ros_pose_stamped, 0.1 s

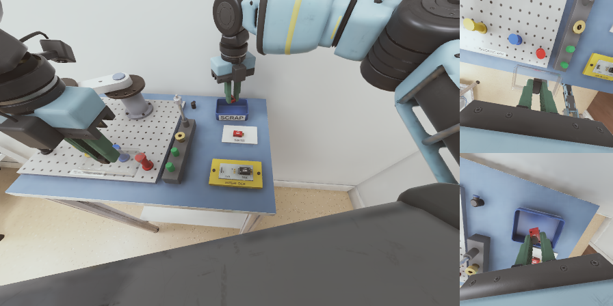R 618 -100 67, -1 1 -100, 26 -97 -1, 16. L 396 179 146, 0 0 -100, -26 -96 0, 15. Base. Head -11 56. Camera 204 -13 375, 55 -10 -83, -19 -98 0
right_pose: {position: {x: 0.6184, y: -0.0998, z: 0.0668}, orientation: {x: -0.991, y: -0.130, z: 0.005, w: 0.006}}
right_gripper: {position: 0.0163}
left_pose: {position: {x: 0.3962, y: 0.1789, z: 0.1458}, orientation: {x: -0.991, y: 0.133, z: 0.001, w: 0.002}}
left_gripper: {position: 0.0148}
base: {forward: 0.0000, left: 0.0000, turn_left: 0.000}
head: {pan: -0.188, tilt: 0.976}

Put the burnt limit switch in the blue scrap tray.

right_pose: {position: {x: 0.6216, y: -0.0994, z: 0.0563}, orientation: {x: -0.991, y: -0.131, z: 0.004, w: 0.007}}
right_gripper: {position: 0.0000}
left_pose: {position: {x: 0.3960, y: 0.1789, z: 0.1460}, orientation: {x: -0.991, y: 0.133, z: 0.001, w: 0.002}}
left_gripper: {position: 0.0000}
base: {forward: -0.0001, left: 0.0001, turn_left: 0.000}
head: {pan: -0.186, tilt: 0.976}
